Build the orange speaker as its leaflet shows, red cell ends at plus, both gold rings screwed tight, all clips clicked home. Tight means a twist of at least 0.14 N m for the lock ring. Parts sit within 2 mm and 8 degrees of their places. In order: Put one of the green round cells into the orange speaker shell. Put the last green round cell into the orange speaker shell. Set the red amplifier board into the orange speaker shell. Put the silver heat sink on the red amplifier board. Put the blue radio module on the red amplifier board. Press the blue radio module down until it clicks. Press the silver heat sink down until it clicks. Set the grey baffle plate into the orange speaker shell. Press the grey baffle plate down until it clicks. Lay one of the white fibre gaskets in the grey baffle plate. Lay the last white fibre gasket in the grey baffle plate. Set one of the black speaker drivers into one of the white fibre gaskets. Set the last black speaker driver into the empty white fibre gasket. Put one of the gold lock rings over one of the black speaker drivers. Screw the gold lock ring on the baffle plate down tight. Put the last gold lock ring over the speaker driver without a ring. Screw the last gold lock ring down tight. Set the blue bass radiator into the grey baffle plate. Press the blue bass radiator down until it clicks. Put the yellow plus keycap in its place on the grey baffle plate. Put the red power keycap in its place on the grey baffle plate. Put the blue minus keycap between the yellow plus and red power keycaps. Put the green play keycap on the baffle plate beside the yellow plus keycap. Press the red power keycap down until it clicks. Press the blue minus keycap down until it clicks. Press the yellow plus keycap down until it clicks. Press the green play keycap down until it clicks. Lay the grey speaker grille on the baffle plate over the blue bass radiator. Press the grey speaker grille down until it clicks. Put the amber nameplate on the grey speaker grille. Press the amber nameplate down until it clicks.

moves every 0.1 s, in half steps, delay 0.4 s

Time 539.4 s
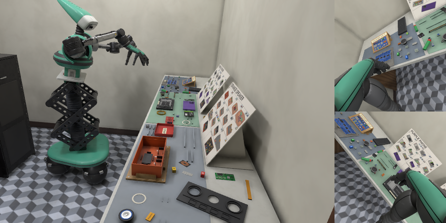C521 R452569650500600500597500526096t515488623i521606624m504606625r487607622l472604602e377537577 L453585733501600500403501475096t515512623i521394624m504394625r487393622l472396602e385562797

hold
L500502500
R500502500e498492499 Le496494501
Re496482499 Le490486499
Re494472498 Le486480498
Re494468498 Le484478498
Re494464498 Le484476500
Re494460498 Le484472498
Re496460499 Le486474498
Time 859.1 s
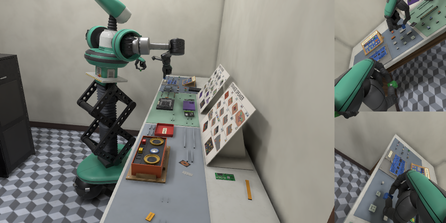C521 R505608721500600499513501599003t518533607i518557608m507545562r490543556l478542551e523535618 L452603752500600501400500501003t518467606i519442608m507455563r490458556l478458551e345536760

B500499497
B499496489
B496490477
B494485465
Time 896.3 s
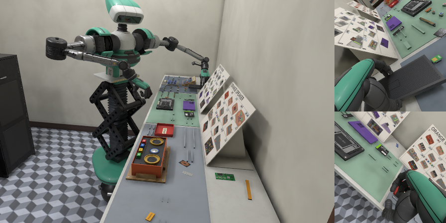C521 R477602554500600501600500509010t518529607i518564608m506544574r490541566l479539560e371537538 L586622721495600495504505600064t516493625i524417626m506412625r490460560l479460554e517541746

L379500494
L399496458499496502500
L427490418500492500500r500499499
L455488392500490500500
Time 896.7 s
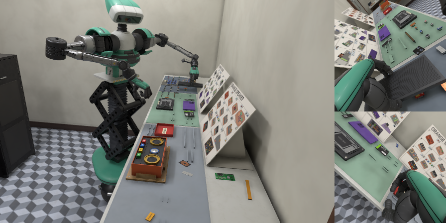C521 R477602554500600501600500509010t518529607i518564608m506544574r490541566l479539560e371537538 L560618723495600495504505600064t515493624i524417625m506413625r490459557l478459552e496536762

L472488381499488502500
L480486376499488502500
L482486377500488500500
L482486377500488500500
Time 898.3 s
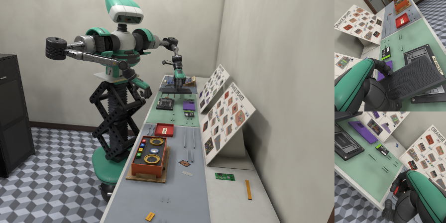C521 R477602554500600500600500509010t518529607i518564608m506544574r490541566l479539560e371537538 L527608634498600496474504597064t515494624i524417625m507413625r490457556l478458551e517542746

L448500403504444499500e520542335
L452500418504450499500e503536354
L461498438504460499500e491526381
L478500467502476499500e492514431
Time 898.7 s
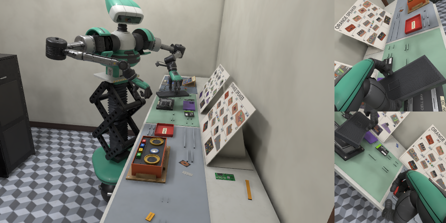C521 R477602554500600500600500509010t518529607i518564608m506544574r490541566l479539560e371537538 L519606610499600497451502587064t515494624i524417625m507413625r490457556l478458551e531552720

hold
hold
L501500502
L500498500
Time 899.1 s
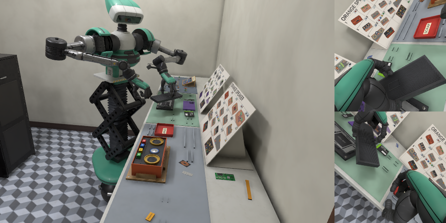C521 R477602554500600501600500509010t518529607i518564608m506544574r490541566l479539560e371537538 L510606594500600500426500567064t515494624i524417625m507413625r490457556l478458551e533560689

L501490498
L502484499
L502486501
Lt501485500i499505500
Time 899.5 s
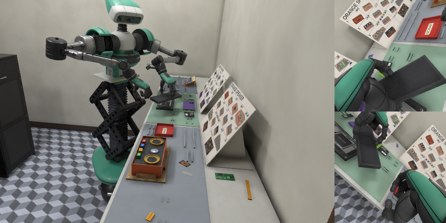C521 R477602554500600500600500509010t518529607i518564608m506544574r490541566l479539560e371537538 L510606593500600499425501566064t515494624i524417625m507413625r490457556l478458551e532560686

hold
hold
hold
B500498501
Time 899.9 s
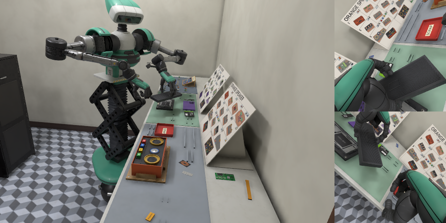C521 R477602554500600501600500509010t518529607i518564608m506544574r490541566l479539560e371537538 L510604593500600500425501566064t515494624i524417625m507413625r490457556l478458551e532559686

B501494503
B502488505
L499500498 B503483507
B503479509
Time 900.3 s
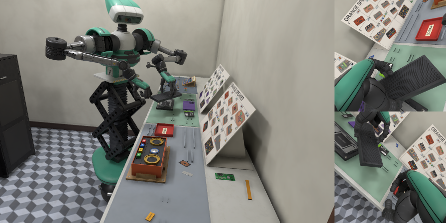C521 R477602554500600501600500509010t518529607i518564608m506544574r490541566l479539560e371537538 L510604593500600500425501566064t515493625i524417626m506413625r490457556l478458551e532559686

B504475510
B505470512
B506466514
B507462517
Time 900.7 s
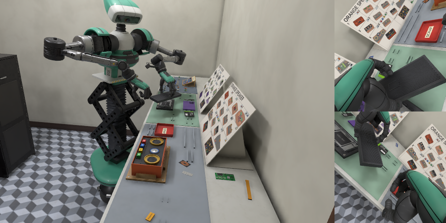C521 R476602551500600500599500510010t518529607i518564608m506544574r490541566l479539560e370537534 L509604591500600499424501565064t515493625i524417626m506413625r490457556l478458551e530559684

B507458518
B508454519
B509451521
B510448523
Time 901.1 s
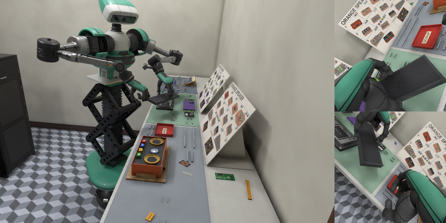C521 R475602542500600500599500514010t518529607i518564608m506544574r490541566l479539560e369537521 L506604583500600499422501562064t515493625i524417626m506413625r490457556l478458551e524559676

B510445524
Lt499485500i500505500 B510442524
B511439525
B511437527
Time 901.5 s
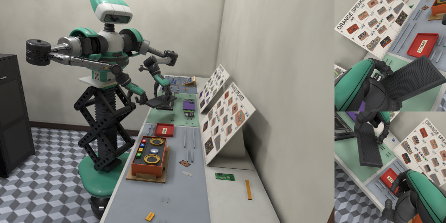C521 R473602525500600500598500520010t518529607i518564608m506544574r490541566l479539560e369537500 L502604568501600499418501557064t515493625i524417626m506413625r490457556l478458551e515559664

B512435528
B512434528
B512433528
B512432529
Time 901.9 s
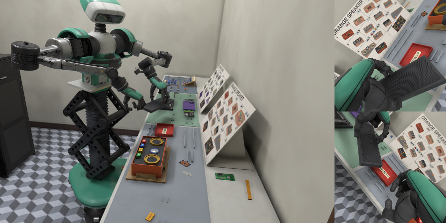C521 R472602506500600500596500527010t518529607i518564608m506544574r490541566l479539560e370537474 L497604551501600500414501551064t515493625i524417626m507413625r490457556l478458551e504559648

B513431529
B513431529
B513432529
B513432529
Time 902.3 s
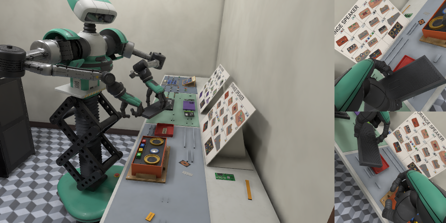C521 R472602485500600501594500535010t518529607i518564608m506544574r490541566l479539560e374537445 L494604531500600500410501543064t515493625i524417626m507413625r490457556l478458551e492559629

B512433529
B512434528
B512435528
B512436527
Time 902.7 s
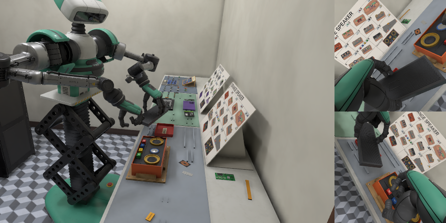C521 R475602465500600501591500542010t518529607i518564608m506544574r490541566l479539560e380537414 L493604513501600500407501537064t515493625i524417626m507413625r490457556l478458551e483559608

B511439526
B510442525
B510444524
B509447522
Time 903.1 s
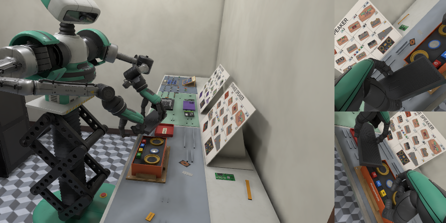C521 R479602441500600501586500551010t518529607i518564608m506544574r490541566l479539560e389537385 L493604491501600500404501528064t515493625i524417626m507413625r490457556l478458551e475559587

B509450521
B508454520
B508457518
B507461516
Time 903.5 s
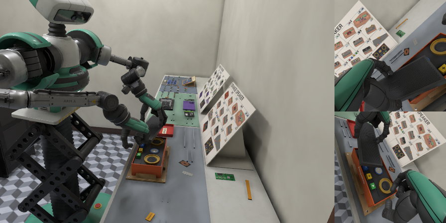C521 R485602423500600501582500557010t518529607i518564608m506544574r490541566l479539560e399537360 L495604474501600500402501521064t515493625i524417626m507413625r490457556l478458551e469559568

B506465515
B505470513
B504474511
B503479509
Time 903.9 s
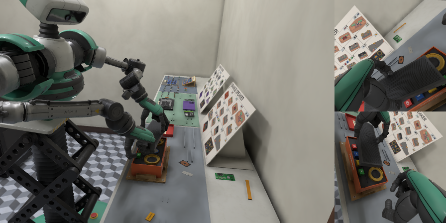C521 R490602409500600501579500561010t518529607i518564608m506544574r490541566l479539560e408537341 L497604460501600500401501515064t515493625i524417626m507413625r490457556l478458551e466559552

Lt501485499 B503483507
B502488505
B501492503
hold
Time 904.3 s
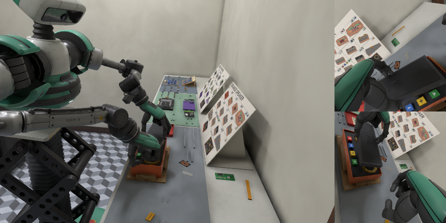C521 R493602400500600501577500564010t518529607i518564608m506544574r490541566l479539560e415537328 L499604452501600500401501511064t515493625i524417626m507413625r490457556l478458551e464559542

hold
hold
hold
hold
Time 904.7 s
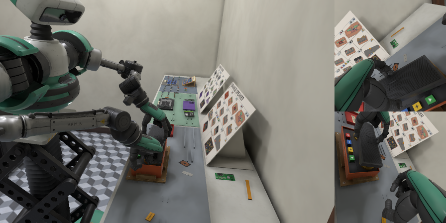C521 R495602397500600501576500565010t518529607i518564608m506544574r490541566l479539560e417537323 L500604448501600500401500510063t515493625i524417626m507413625r490457556l478458551e464559537

L501502498
L498516501498494493500
L493530502495488486500
L493534502496486484500
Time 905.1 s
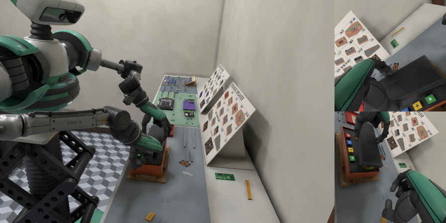C521 R495602397500600501576500565010t518529607i518564608m506544574r490541566l479539560e417537323 L499604449501600500401501510063t515493625i524417626m507413625r490457556l478458551e464559537

L496528501497488487500
L496516499
hold
L500500500
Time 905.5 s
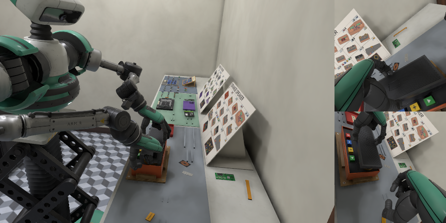C521 R495602397500600501576500565010t518529607i518564608m506544574r490541566l479539560e417537323 L499607449505600498400505506063t515493625i524417626m507413625r490457556l478458551e463562537

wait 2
L498498501498502499500
L497500503497502497500
L497508503497502497500
L498514501
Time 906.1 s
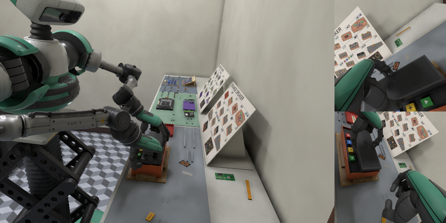C521 R495602397500600501576500565010t518529607i518564608m506544574r490541566l479539560e417537323 L499611449511599497401511501063t515493625i524417626m507413625r490457556l478458551e462564537

L500512500t499486500
L502508499
L502506499
L502506501
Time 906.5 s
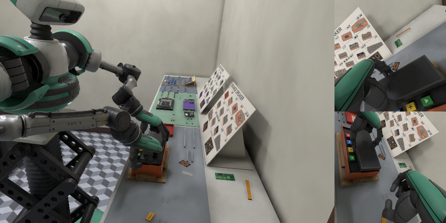C521 R495602397500600501576500565010t518529607i518564608m506544574r490541566l479539560e417537323 L498611449512599496401512501063t515493625i524417626m507413625r490457556l478458551e461565538

L500504500
hold
L500500500
hold
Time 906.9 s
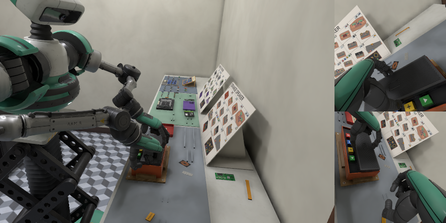C521 R495602397500600501576500565010t518529607i518564608m506544574r490541566l479539560e417537323 L499614449512599495401512502064t515493625i524417626m507413625r490457556l478458551e461566538

hold
L500494500
L500488500
hold
hold
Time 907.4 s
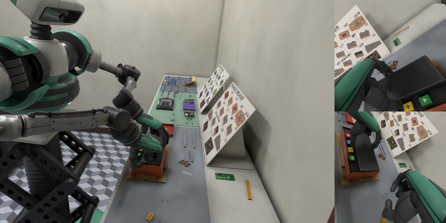C521 R495602397500600501576500565010t518529607i518564608m506544574r490541566l479539560e417537323 L499614449512599495401512502064t515493625i524417626m507413625r490457556l478458551e460566538

hold
L502498501497502510500
L504498501497502520500e503486505
L506500502498502516500
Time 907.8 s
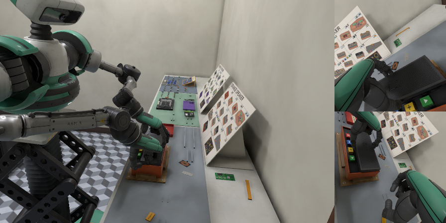C521 R495602397500600501576500565010t518529607i518564608m506544574r490541566l479539560e417537323 L499613449512599495401512502064t515493625i524417626m507413625r490457556l478458551e461566538

L504502499
L502504499
L502506501
Lt501488498i500507499m500507500
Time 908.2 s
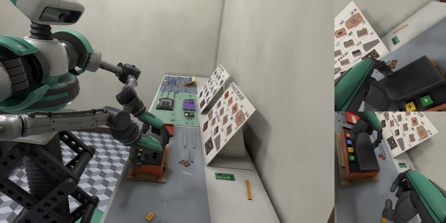C521 R495602397500600501576500565010t518529607i518564608m506544574r490541566l479539560e417537323 L499613449504600494400504503064t515493625i524417626m507413625r490457556l478458551e461565538

hold
hold
hold
hold
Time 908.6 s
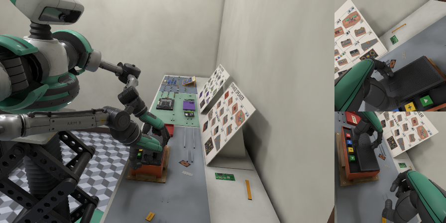C521 R494602397500600501576500565010t518529607i518564608m506544574r490541566l479539560e417536323 L499613449503600494400503503048t514485625i524422626m506423624r490457556l478458551e461564538

L502500501500500500500
hold
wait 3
Lt501491499i500499500m499500500
Lt501499500i500493501m500494501r500501502l501501502
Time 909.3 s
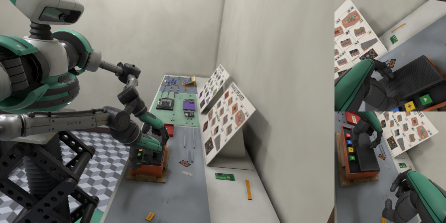C521 R495602397500600501576500565010t518529607i518564608m506544574r490541566l479539560e417536323 L499613449502600494400502504042t515484624i524428625m506426624r490457556l478458551e461564539

Lt500510500i500484501m500485501r500501504l501502505
Lt500516500i500480500m500480501r500502509l501502508
Lt500517500i500485500m500482501
Lt500512499m500486500
Lt500504500m500496500l500500502
Lm500501500r500500501
L498496499t500499500
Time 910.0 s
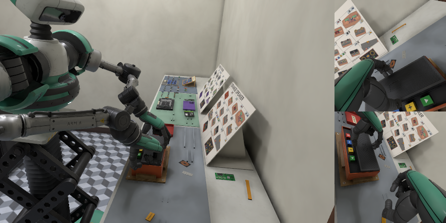C521 R495602397500600501576500565010t518529607i518564608m506544574r490541566l479539560e417536323 L499613449502600494400503503069t515495625i524410626m506411625r490459563l479461557e461564539

L498488499m500502500
L500478500
L500474500
L500478500
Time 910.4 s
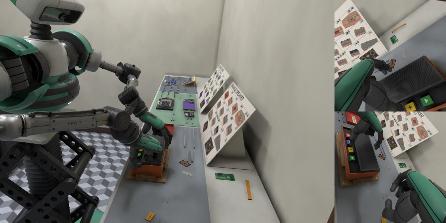C521 R495602397500600501576500565010t518529607i518564608m506544574r490541566l479539560e417536323 L499614449502600494400503503082t515502624i524406626m506404625r490459566l478461560e461564539

L500486500
hold
hold
L511492497509506527500t500501500i500499500m500499500
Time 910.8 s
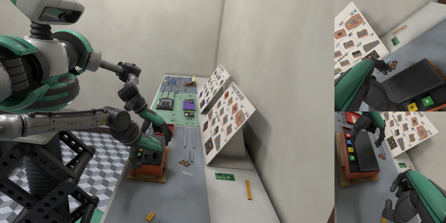C521 R495602397500600501576500565010t518529607i518564608m506544574r490541566l479539560e417536323 L499609449502600494400503503081t515501624i524406626m506405625r490459566l478461560e461563539

L518484495514514549500
L514482494508512539500
hold
L500498500501500502500
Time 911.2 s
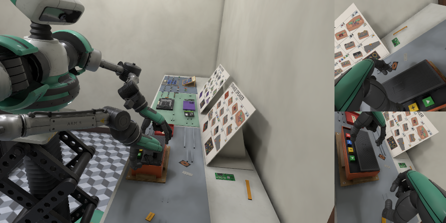C521 R495602397500600501576500565010t518529607i518564608m506544574r490541566l479539560e417536323 L499608449501600495400501504081t515501624i524406626m506405625r490459566l478461560e462562539

hold
hold
L500520500499500498500
L500540500497500495500e492510506
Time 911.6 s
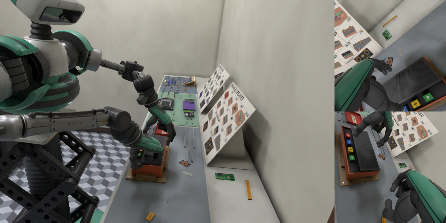C521 R495602397500600501576500565010t518529607i518564608m506544574r490541566l479539560e417536323 L501606448478598501403478509083t515502624i524405626m506405625r490459566l478461560e465559534

L498544501
L496532501
L496518499
L498506499
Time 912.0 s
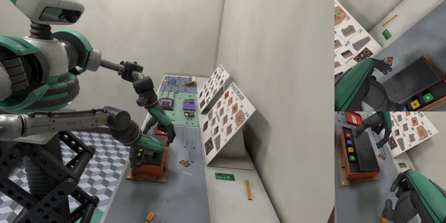C521 R495602397500600501576500565010t518529607i518564608m506544574r490541566l479539560e417536323 L501609448479598501403479509083t515502624i524405626m506405625r490459566l478461560e465560534

hold
hold
Lt500496500i500502500m500503500
Lt500494500i500504500m500505500
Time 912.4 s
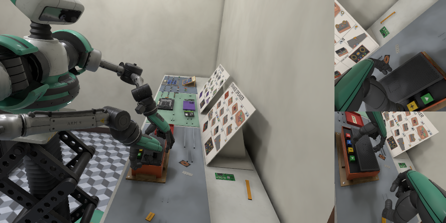C521 R495602397500600501576500565010t518529607i518564608m506544574r490541566l479539560e417536323 L501615448480598501402480509083t515502624i524405626m506404625r490459566l478461560e464562534

Lt500494500i500504500m500505500
Lt500494500i500504500m500505500
L500500500t500494500i500499500m500500501
Lt500494500i500499500m500499500
Lt500495500m500499500
Lt500495500
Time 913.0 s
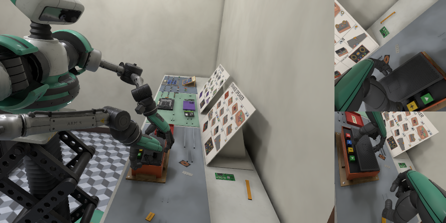C521 R495602397500600501576500565010t518529607i518564608m506544574r490541566l479539560e417536323 L501615448480598501402480509075t515497624i524408626m506408625r490459566l478461560e464562534

Lt500495500
hold
Lt500497500
Lt500497500
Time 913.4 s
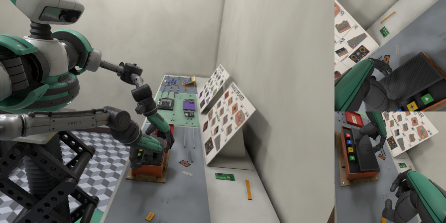C521 R495602397500600501576500565010t518529607i518564608m506544574r490541566l479539560e417536323 L501615448480598501402480509068t515490624i524407626m506408625r490459566l478461560e464562534

hold
Lt500497500
hold
Lt500498500
Lt500498500
hold
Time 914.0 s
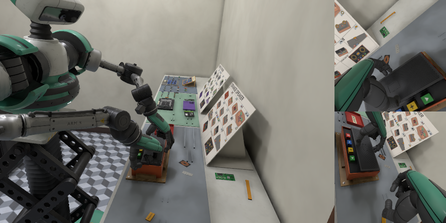C521 R495602397500600501576500565010t518529607i518564608m506544574r490541566l479539560e417536323 L501615448480598501402480509061t515483624i524407626m506408625r490459566l478461560e464562534

Lt500498500
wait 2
Lt500499500
Lt500501500i500501500m500501500
Lt500496499i500503500m500504500r500500499l501500498
Lt500495499i500504500m500505500r500500497l501500497
Lt500496500m500503500
Lt500497500i500503500m500504500r500500497l500500497
Lt500498500i500503500m500504500r500500497l500499498
Lt500497499i500504500r500499498
Lm500505499
